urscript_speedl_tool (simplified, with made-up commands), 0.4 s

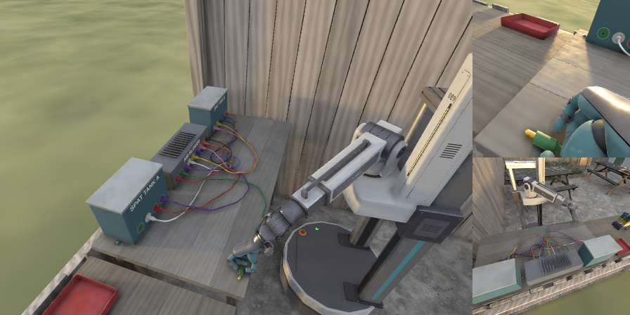R 36 895 458, -4 91 -41, -97 7 24, 11, tips 17 27 104, 17 69 105, 6 36 87, -8 32 78, -18 32 70. Base. Camera 902, 1 62 78, 100 -2 0

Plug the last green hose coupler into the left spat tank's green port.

speedl(in_tool([-0.006, 0.001, 0.018, 0.00, 0.00, 0.00]), a=5)
rq_move(228)
set_thumb([0.000, 0.000, 0.000])
set_index([0.001, -0.004, 0.001])
set_middle([0.000, 0.000, 0.000])
set_ring([0.000, 0.000, 0.000])
set_little([0.000, 0.000, 0.000])
set_base([0.000, 0.000, 0.000])
